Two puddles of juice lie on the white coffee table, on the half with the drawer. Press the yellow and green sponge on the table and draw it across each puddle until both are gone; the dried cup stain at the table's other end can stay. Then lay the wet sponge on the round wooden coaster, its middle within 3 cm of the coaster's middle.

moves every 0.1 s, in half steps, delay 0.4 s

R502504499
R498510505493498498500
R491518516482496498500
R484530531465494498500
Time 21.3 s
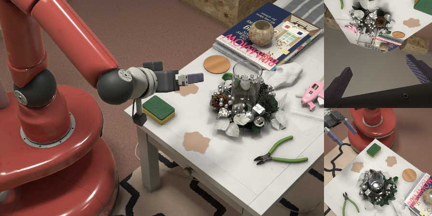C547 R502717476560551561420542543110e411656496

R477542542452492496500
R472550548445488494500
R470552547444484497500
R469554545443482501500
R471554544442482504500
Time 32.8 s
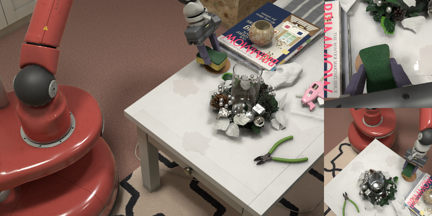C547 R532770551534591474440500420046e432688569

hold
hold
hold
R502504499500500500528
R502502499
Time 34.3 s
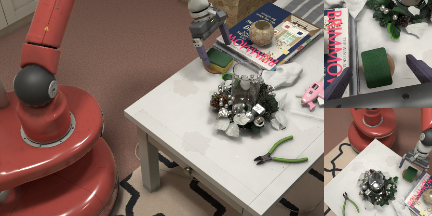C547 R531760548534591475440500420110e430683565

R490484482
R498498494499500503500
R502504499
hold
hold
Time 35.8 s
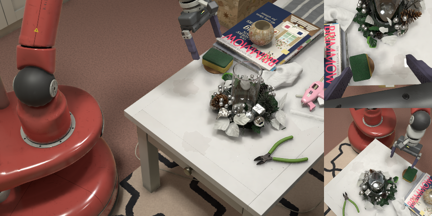C547 R524747538531592477440500420110e423673556

hold
hold
hold
hold
hold
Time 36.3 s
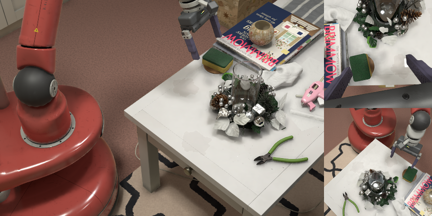C547 R524747538531592477440500420110e423673556

hold
hold
hold
hold
hold
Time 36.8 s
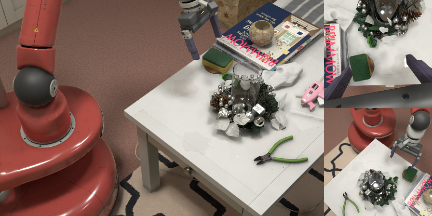C547 R524747538531592477440500420110e423673556

hold
hold
hold
hold
hold
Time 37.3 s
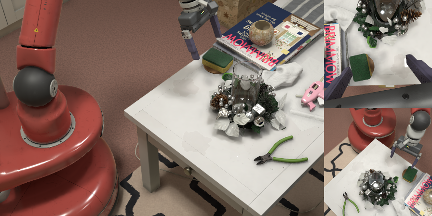C547 R524747538531592477440500420110e423673556

done
